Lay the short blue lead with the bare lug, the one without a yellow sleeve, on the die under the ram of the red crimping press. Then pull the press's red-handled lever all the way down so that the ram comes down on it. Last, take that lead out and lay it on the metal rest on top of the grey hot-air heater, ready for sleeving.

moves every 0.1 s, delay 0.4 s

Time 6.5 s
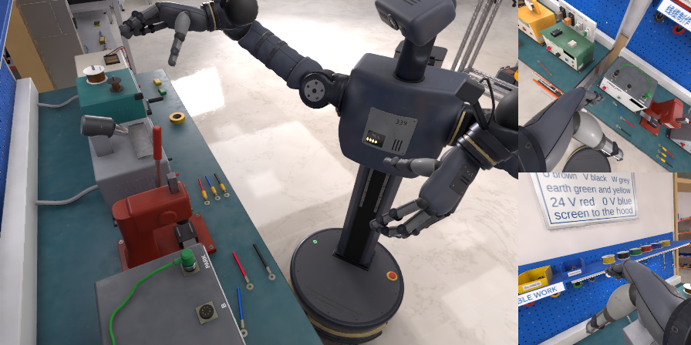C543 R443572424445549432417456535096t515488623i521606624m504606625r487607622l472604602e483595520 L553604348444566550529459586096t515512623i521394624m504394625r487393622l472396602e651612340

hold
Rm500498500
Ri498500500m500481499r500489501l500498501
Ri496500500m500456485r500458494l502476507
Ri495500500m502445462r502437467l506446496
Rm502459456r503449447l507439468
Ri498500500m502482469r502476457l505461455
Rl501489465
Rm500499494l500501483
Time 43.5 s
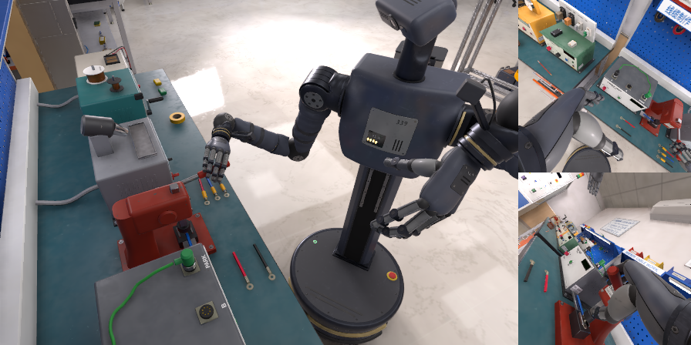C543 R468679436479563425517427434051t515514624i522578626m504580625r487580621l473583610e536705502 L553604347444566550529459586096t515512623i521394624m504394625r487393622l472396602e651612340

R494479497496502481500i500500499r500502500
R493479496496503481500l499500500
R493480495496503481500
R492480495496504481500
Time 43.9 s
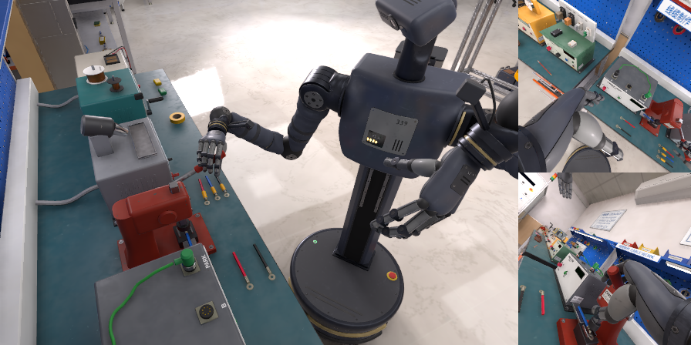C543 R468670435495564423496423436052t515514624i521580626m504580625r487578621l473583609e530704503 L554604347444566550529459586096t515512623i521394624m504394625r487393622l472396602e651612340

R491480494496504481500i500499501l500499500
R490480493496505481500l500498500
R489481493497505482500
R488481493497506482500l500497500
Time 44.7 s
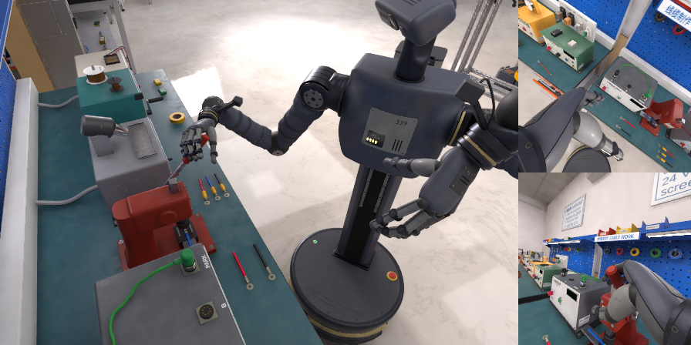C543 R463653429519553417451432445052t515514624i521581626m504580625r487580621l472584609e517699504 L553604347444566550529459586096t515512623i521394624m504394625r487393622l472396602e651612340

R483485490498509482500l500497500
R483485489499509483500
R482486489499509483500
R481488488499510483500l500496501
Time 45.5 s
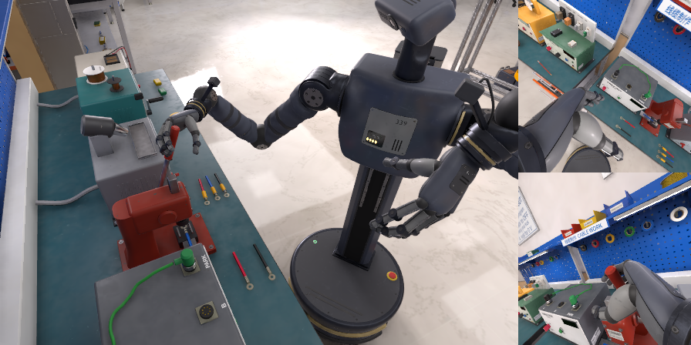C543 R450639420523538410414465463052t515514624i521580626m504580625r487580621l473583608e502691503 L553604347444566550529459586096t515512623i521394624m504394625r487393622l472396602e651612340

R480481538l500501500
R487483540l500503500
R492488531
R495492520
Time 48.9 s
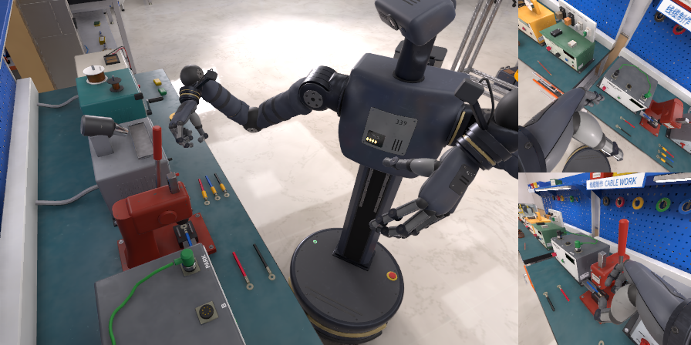C543 R456657443535582456443482420012t517527606i518564608m506544574r490540566l479539560e495680514 L553604348444566550529459586096t515512623i521394624m504394625r487393622l472396602e651612340

R517533462512510515500t500501499i500498499m500500501
R515532461513514514500t501506498i501496498m500500498r500500498l500501498e485499485
R512532462512517513500t500501500i500501500m499500500r500500501l500501500e487512463
R508531462512519512500t500501501m500500501r500500501l500500501e496527442
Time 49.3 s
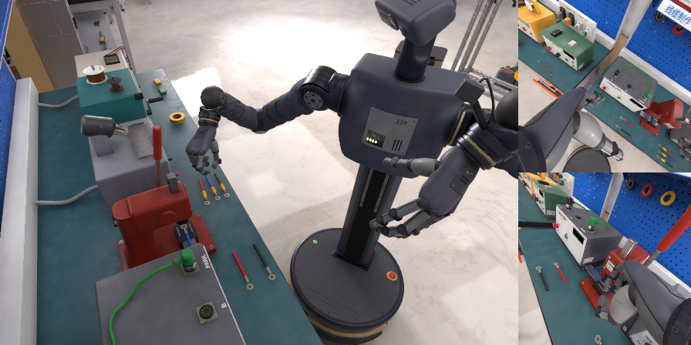C543 R466674432515596475449485415009t517528606i518561607m506544574r490540566l479539560e501683517 L553604348444566550529459586096t515512623i521394624m504394625r487393622l472396602e651612340

R504531461513521510500m500500501e499526432
R498530463514523509500e498516433
R491528465514523507500
R483524467512520505500
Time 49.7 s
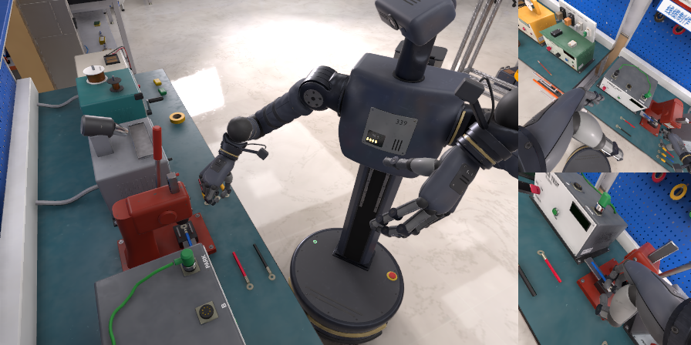C543 R471689417492599493435489425005t518532605i519560607m506543573r490540566l479539559e497685509 L553604348444566550529459586096t515512623i521394624m504394625r487393622l472396602e651612340

R475521470511517504500
R469514475507511503500
R466507480502504501500
R471503487
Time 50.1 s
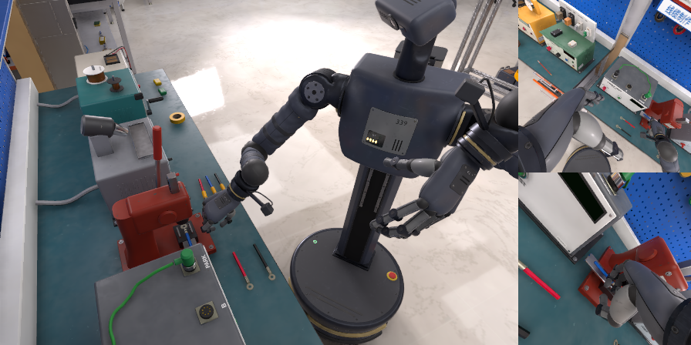C543 R468701402482597518414494449006t517532606i518562607m506543574r490540566l479539560e496693480 L553604347444566550529459586096t515512623i521394624m504394625r487393622l472396602e651612340

R478502492
R488501496
hold
hold
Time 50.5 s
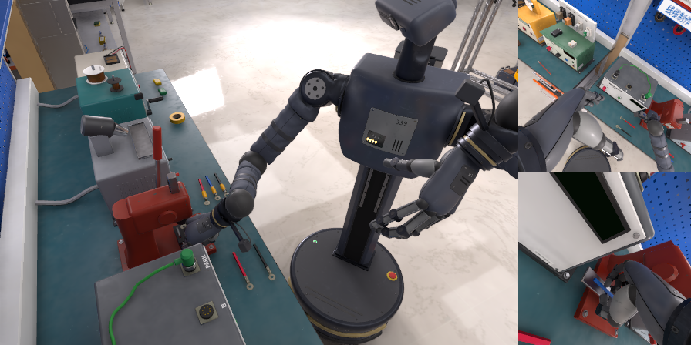C543 R455706392483594529408495461006t517532606i518562607m506543574r490540566l479539560e495690463 L553604347444566550529459586096t515512623i521394624m504394625r487393622l472396602e651612340

hold
R501506501500499500500
R501513501500498500500
R501514500500498500500
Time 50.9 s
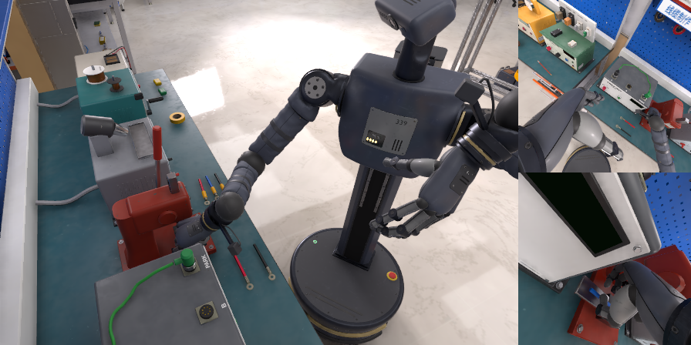C543 R451706390483594528408495460006t517532606i518562607m506543574r490540566l479539560e494689461 L553604347444566550529459586096t515512623i521394624m504394625r487393622l472396602e651612340

R500511500
hold
hold
hold
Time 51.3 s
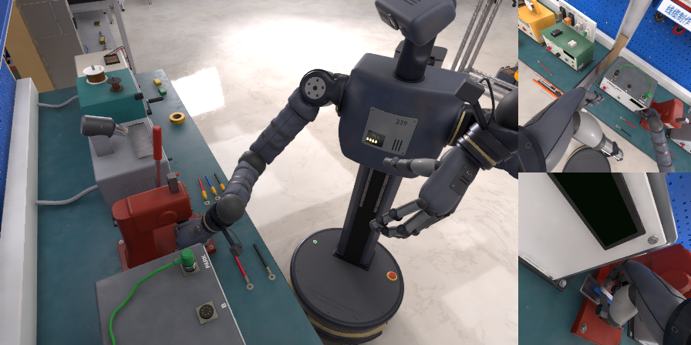C543 R451710390482594528409495459006t517532606i518562607m506543574r490540566l479539560e494690463 L553604347444566550529459586096t515512623i521394624m504394625r487393622l472396602e651612340

R500501500t500504500i500496500
R500502500
Ri500495500
Rt500502501i500496501
Ri500496501
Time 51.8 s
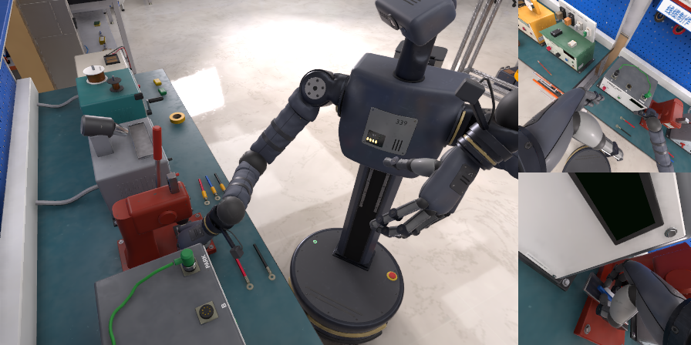C543 R451712390482594527409495458005t517532606i518562607m506543574r490540566l479539560e495690464 L553604348444566550529459586096t515512623i521394624m504394625r487393622l472396602e651612340

Rt500498500i500498500
Rt501500498i501498498r500500499l500500499
Rt501502498i501497498m500500498r500500497l500500498
Rt501503499m500500497l501500497
Rm500500497r500500497
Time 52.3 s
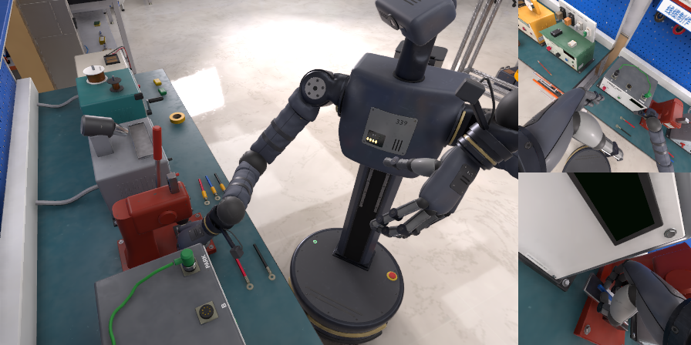C543 R451711390482595527409494458000t517536607i518557608m506543574r490540566l479539560e495690463 L553604348444566550529459586096t515512623i521394624m504394625r487393622l472396602e651612340

Rt500504499i500496499m500500497r500500497l501501498
Rm500500497l500501498
R500501500t501505498i501495498m500500497r500501498l500501498
R500497501
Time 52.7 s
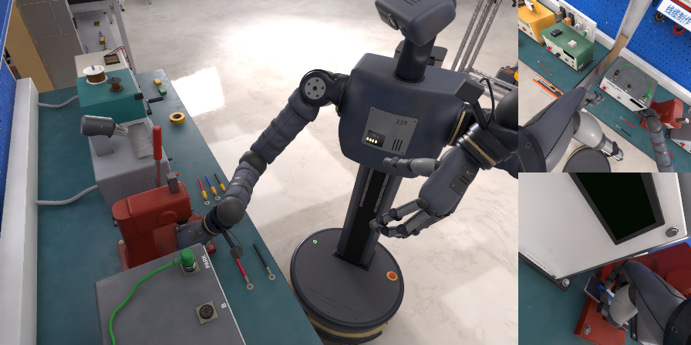C543 R451712390482595527409495458000t517536605i519556607m506543572r490540564l478539558e495690464 L553604348444566550529459586096t515512623i521394624m504394625r487393622l472396602e651612340

R500492501t501507497i501493497m500500497r500501498l500501498
R500487500t501508496r500501497l500501498
R500485499t501505498i501495498m500500497l500501498
R500490500t501504498i501497498m500501498r500501498l500501498
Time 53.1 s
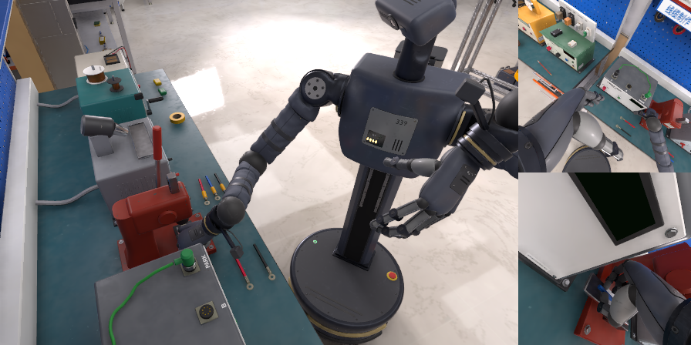C543 R451712390482595527409495458000t517536606i519556607m506544568r490540561l479540555e495690463 L553604348444566550529459586096t515512623i521394624m504394625r487393622l472396602e651612340

Rr500501498
hold
R500500500
R501500500
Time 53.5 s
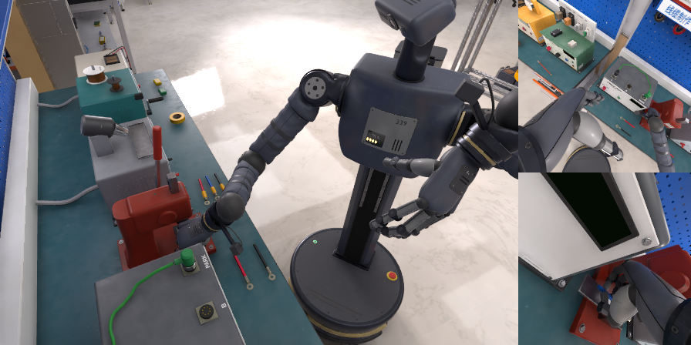C543 R451707390482594527409495458000t517536606i519555608m506544565r490542558l478541553e494689462 L553604347444566550529459586096t515512623i521394624m504394625r487393622l472396602e651612340

R506499503
R513499506
R520498509e502504509
R526498512
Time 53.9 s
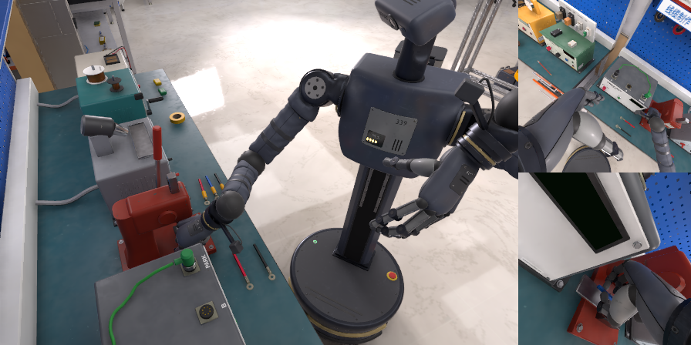C543 R451706390482594527409495458000t518536606i519555608m506544564r490542557l478542552e494689462 L553604348444566550529459586096t515512623i521394624m504394625r487393622l472396602e651612340

R531497516
R534496520i500496498
R528493527500502501500t500505498i500495497m500500499
R519491533500504503500t501506497i501494497e515512519
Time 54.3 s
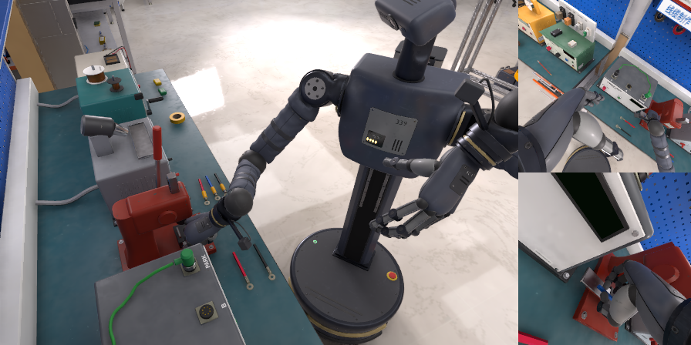C543 R458706393482594527409495458000t518536606i519555608m506544564r490542557l478542552e495690464 L553604347444566550529459586096t515512623i521394624m504394625r487393622l472396602e651612340

R511489537500505503500t501507496i502493496e534522514
R507488539500505503500t501508496i502492496l500500499e543525511
R502487540501505503500t501509496i501492495m500501500e536518512
R497485539501505503500r499501499e525511512
